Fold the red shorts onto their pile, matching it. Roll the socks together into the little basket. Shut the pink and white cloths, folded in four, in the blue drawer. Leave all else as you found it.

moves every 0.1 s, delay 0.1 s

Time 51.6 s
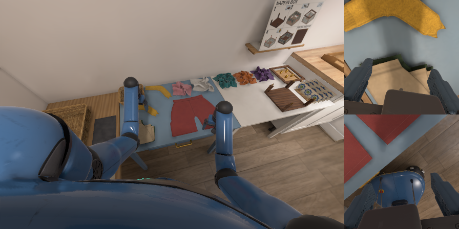C556 R562680343500600500596500473094e556646267 L443676384500600500596500473094e447641307

hold
B502500500
B506502500
B512503499
B517505499
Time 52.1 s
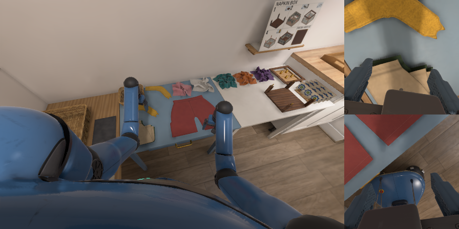C556 R562679344500600500596500473094e556646269 L443676384500600500596500473094e447641308

B522506499
B527507498
B530507498
B531508498
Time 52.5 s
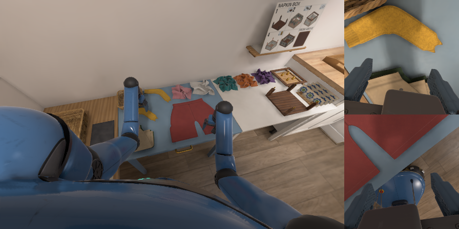C556 R562680343500600500596500473094e556646266 L443676384500600500596500473094e447641306

B532509498
B533509498
B532508499
B529508499
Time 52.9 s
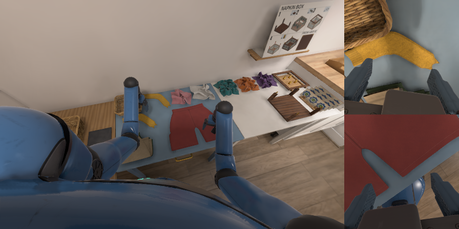C556 R562680343500600500596500473094e556646266 L443676384500600500596500473094e447641306

B525507498
B522506498
B517504499
B511503500
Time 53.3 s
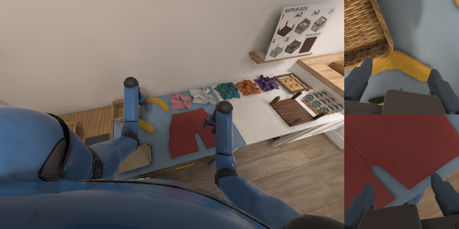C556 R562680343500600500596500473094e556646266 L443677384500600500596500473094e447641306

hold
hold
hold
hold
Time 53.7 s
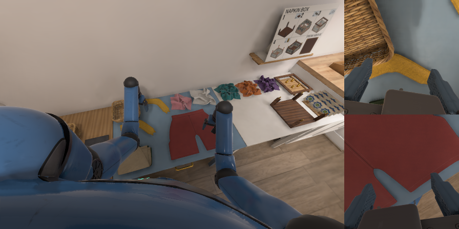C556 R562680343500600500596500473094e556646267 L443676384500600500596500473094e447641307

hold
hold
R490501495501497500496 L509501501501497500496
R479501488502495500490 L520502500501495500490
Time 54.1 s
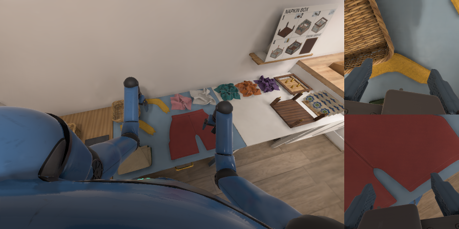C556 R562680343500600500596500473094e556646267 L443677384500600500596500473094e447641307

R471502482504493500500 L528502498502493500500
R465503479505491499483 L533503498503491500483
R460504476505489499500 L537503499503489499500
R458504476504489500492 L540504500503489499490
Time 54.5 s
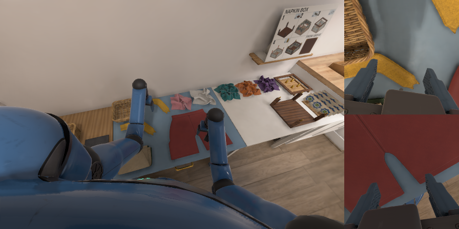C556 R548681335501600506599500485077e552649258 L456678384500600504599501485077e451642306

R457504475504489500500 L541505500503489499500
R456505475505489500494 L541506500503489500494
R459505476505489500500 L539506499503489500500
R462505479504490501495 L536506499503490499495
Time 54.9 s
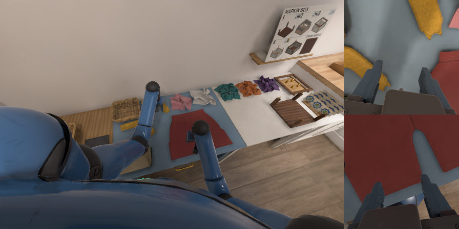C556 R529683324500599514600500502063e550652245 L474680383499600508600501502063e458642303

R467506482503492501500 L531507499502492499500
R472508485502493501496 L526508499501494500496
R475510487502494501500 L523511499501494500500
R476512487502494501497 L522514499502495500497
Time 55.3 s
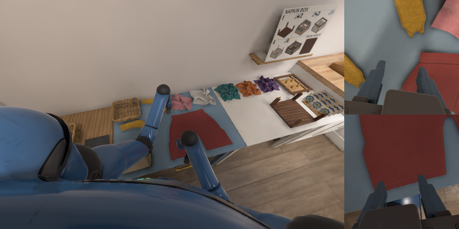C556 R515686317498598518599500514054e550652239 L487684383498599510599501514054e463642303

R478515488501495501500 L521517498502495500500
R480515489501495501497 L520518498501495500497
R482515490502496501500 L518518499501496500500
R484514491502497501500 L516517499501497500500
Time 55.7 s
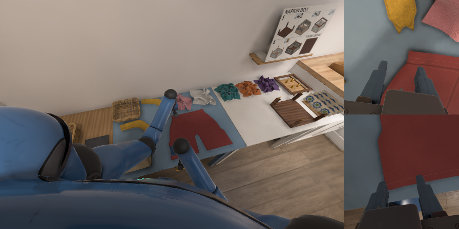C556 R505692312496598520598500522048e551653236 L496692382497599512597501522048e466642302

R487512493501497501500 L513514499501497500500
R490509495500497500500 L510510499
R495504497 L505505499
R498501499500500501497 L501501499500500499497
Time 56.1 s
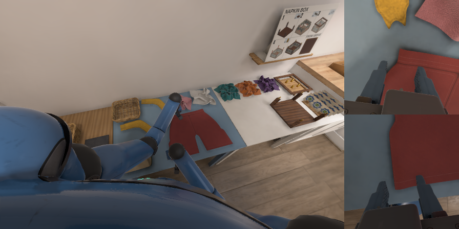C556 R500697309495598521597499526048e552653234 L501697382496599513597501526048e469641302

R499500499501500501497 L500500499500500499497
R500499500
L500500500500500500497
hold
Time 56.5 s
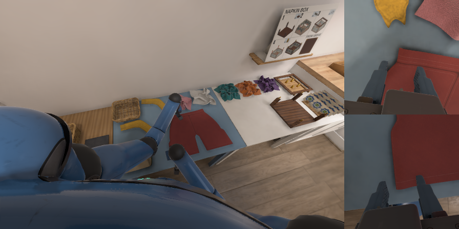C556 R500697309494597522597500526045e552653234 L502697382497599513597500526045e469641302

hold
hold
R500504499 L499503501
R500508499 L499507502
R500512499 L500511502
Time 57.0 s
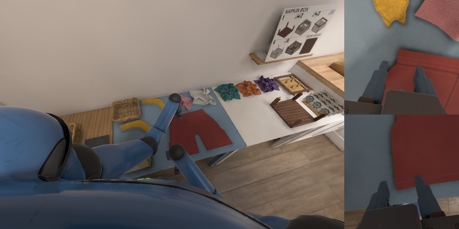C556 R500699309494597522597500526045e552653234 L501699382497599513597500526045e469641302

R500513499 L500514503
R501514499 L499514503
R501514500 L499513503
R500512499 L500511503
